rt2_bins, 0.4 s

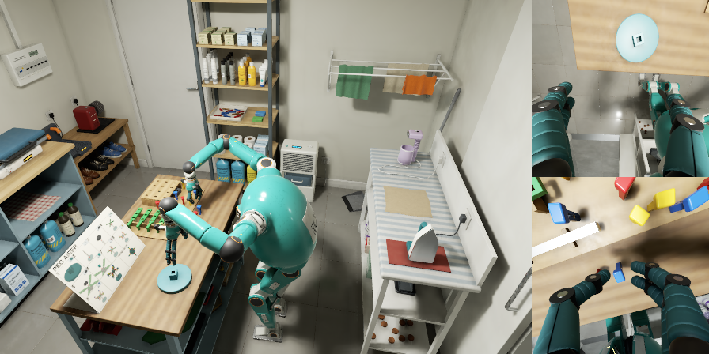R 492 -133 925, -1 -1 -100, -28 -96 1, 28, tips 0 -23 145, 12 22 146, -12 23 146. L 320 420 1130, 0 0 -100, 0 -100 0, 126, tips 0 75 145, 12 -74 147, -12 -74 147. Base. Camera -258 1311 2201, 17 -80 -58, -98 -20 -2

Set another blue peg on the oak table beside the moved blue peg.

0 157 114 130 127 129 24 199 128 128 128 128 127 128 128 126 128 128 128 128 128 128 128 0 128 128 128 128 128 128 128 128 128 128 128 128
